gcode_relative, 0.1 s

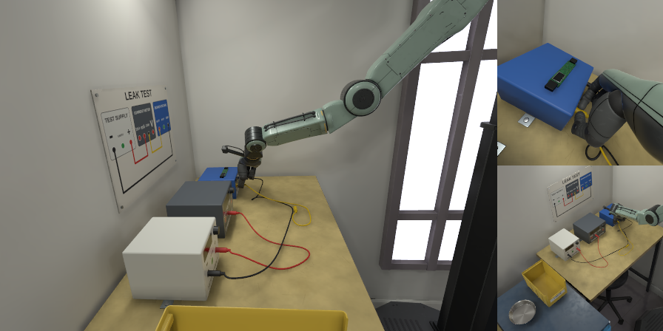R 749 -148 42, 23 2 -97, 9 -100 -1, 0, tips 22 44 129, 25 67 131, 8 54 76, -13 52 67. Camera 567 820 457, 14 -94 -32, -99 -13 -5

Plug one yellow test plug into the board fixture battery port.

G91 G1 X-1.5 Y0.2 Z0.0
